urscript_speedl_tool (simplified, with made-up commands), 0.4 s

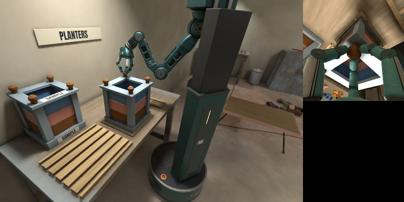R -164 329 958, -11 99 -12, 97 8 -23, 31, tips 0 -22 152, 21 12 152, -22 12 152. Base. Camera 1398, 3 50 87, 100 -6 0

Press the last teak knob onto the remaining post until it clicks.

speedl(in_tool([-0.010, -0.099, -0.102, -0.02, 0.02, 0.00]), a=5)
rq_move(152)
set_thumb([0.000, -0.041, 0.002])
set_index([0.035, 0.021, 0.002])
set_middle([-0.034, 0.021, 0.002])
set_base([0.000, 0.000, 0.000])
